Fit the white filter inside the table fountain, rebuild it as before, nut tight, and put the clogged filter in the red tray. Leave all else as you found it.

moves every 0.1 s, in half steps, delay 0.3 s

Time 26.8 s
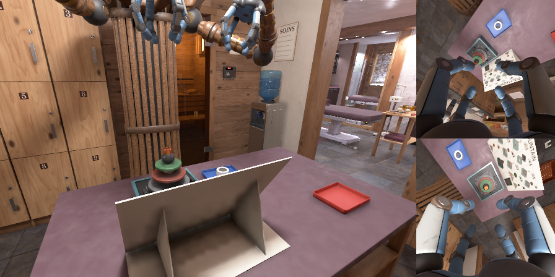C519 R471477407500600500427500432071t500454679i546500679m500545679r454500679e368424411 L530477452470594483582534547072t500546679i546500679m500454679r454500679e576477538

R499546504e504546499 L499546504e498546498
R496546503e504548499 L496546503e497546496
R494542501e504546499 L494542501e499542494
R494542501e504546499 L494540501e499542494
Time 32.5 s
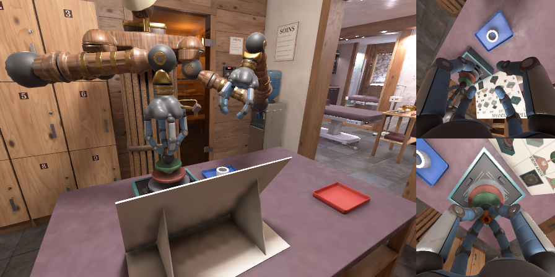C519 R470563406500600500411500454023t500480679i522499678m500523678r479500678e365500411 L529540452470594483582534547072t500546679i546500679m500454679r454500679e576541538

R496498501500408500500i472501483r523499487e504496501
R496498501500408500500
R496498501498408500500
R496498501498410500500e504496499
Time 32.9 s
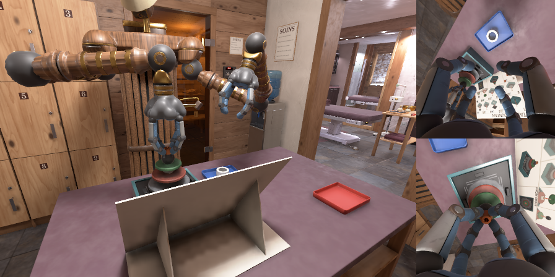C519 R469563406500600500448500415023t500480679i522499678m500523678r479501677e365500411 L529540452470594483582534547072t500546679i546500679m500454679r454500679e577541538

R496498501500410500500
R498498498500408500500e502496500
R498498498500408500500
R498498500500410500500t500521488i472503483
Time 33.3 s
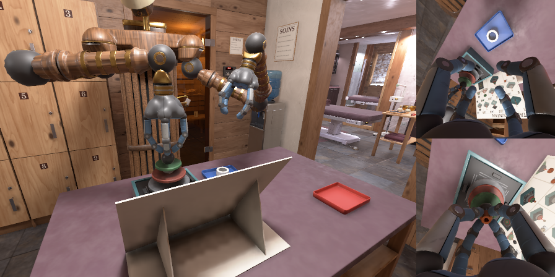C519 R469563406500600500525500403022t500480678i522499678m501523678r479501677e365498411 L529540452470594483582534547072t500546679i546500679m500454679r454500679e576541538

R498498500500410500500e506498501
R498498500500410500500
R498498500500410500500
R498498500500408500500e506498499
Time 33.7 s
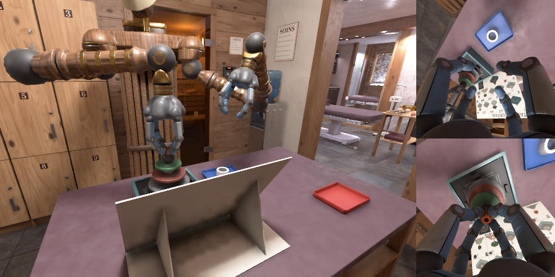C519 R469563406500600500582500443022t500480678i522499678m501523678r479501677e365498411 L529540452470594483582534547072t500546679i546500679m500454679r454500679e576541538

R500498500500408500500i472503483m500471482r522497487
R500498500500410500500e504496499
R500498500500410500500
R500498500498408498500e504500501
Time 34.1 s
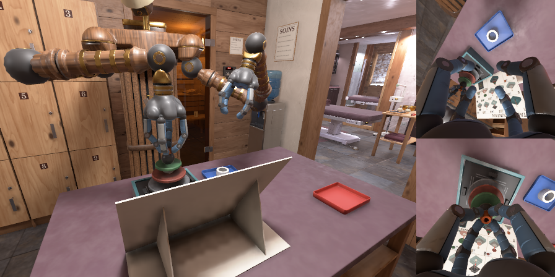C519 R469563406500600501599500510022t500481678i522499678m501523678r479501677e365497411 L529540452470594483582534547072t500546679i546500679m500454679r454500679e576541538

R500498502500408498500
R498498502500410500500
R500498502500410500500e504496499
R500498502500408500500
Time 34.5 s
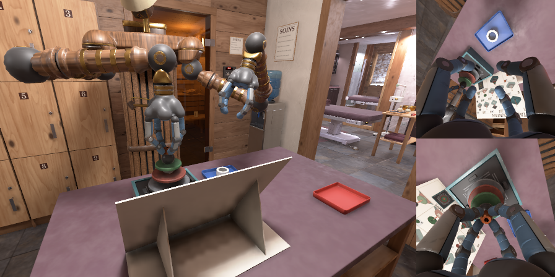C519 R469563406499600500575500566022t500481679i522499678m501523678r480500677e365496411 L529540452470594483582534547072t500546679i546500679m500454679r454500679e576541538

R498498502500408500500
R498498502500410498500e500500500
R499498504500410498500t501521487i472504482
R499498504500410500500
